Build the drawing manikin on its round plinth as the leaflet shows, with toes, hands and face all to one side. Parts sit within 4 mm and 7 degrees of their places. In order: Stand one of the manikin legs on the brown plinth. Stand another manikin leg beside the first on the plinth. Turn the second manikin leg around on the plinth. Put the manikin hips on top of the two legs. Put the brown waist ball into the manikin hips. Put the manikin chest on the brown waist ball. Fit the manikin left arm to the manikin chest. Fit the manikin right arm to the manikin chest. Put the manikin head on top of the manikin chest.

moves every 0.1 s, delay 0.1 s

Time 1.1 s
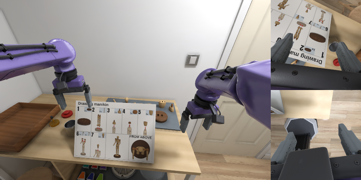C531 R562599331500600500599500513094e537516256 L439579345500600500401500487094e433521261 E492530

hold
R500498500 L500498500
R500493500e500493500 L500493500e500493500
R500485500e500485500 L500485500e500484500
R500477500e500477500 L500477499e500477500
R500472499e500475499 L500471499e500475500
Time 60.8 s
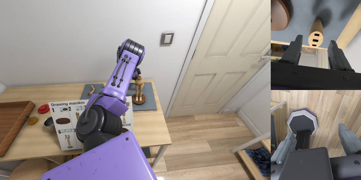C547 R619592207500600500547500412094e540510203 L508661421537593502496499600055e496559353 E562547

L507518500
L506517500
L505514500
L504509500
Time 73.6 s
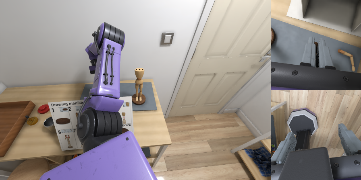C547 R619592207500600500547500412094e540510203 L449629379520579442403506475009e477544350 E562547

L552462482478478497500
L553463483478478496500
L554464484480477495500
L555466487482475494500
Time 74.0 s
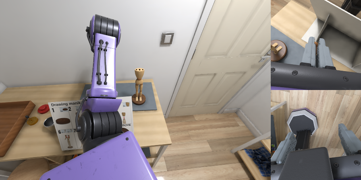C547 R619592207500600500547500412094e540510203 L468615373541560431414499448009e475537346 E562547

L556469490484473493500e489479483
L555472494487471492500e499480483
L554476500491469491500e509481483
L551480505494468490500e517482483
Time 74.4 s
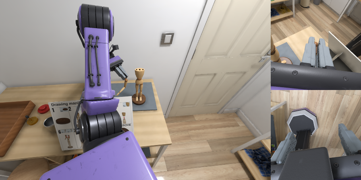C547 R619592207500600500547500412094e540510203 L489603369568543440437493423009e472529340 E562547

L548484511497468490500e522484484
L544487515500468491500e522484483
L540489519502469492500e519485482
L534491520503470493500e515487482
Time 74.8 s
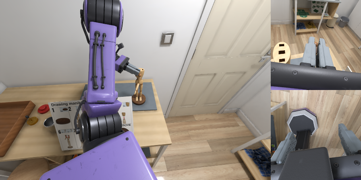C547 R619592207500600500547500412094e540510203 L507598373591532472472496404009e479523334 E562547

L525494517502476494500e512491486
L516496512502484496500
L507498507501491498500
hold
